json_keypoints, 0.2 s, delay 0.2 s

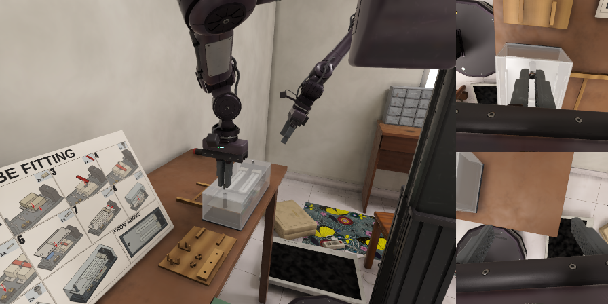R 332 -288 153, 40 11 -91, 26 -97 0, 104. L 394 155 136, 0 0 -100, 100 1 0, 8. Base. Camera 137 723 454, 37 -86 -35, -91 -41 2
{"right": {"points": [283.4, -301.6, 262.1, 315.8, -228.5, 153.4, 348.0, -347.8, 153.0]}, "left": {"points": [393.4, 154.6, 255.7, 407.8, 154.8, 135.7, 379.9, 154.7, 135.6]}, "base": [0.0, 0.0, 0.000]}

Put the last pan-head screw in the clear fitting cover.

{"right": {"points": [283.2, -301.6, 262.1, 315.7, -228.5, 153.4, 348.0, -347.7, 153.1]}, "left": {"points": [396.8, 138.2, 247.3, 407.1, 138.3, 127.3, 387.1, 138.2, 127.2]}, "base": [-0.1, 0.0, 0.000]}
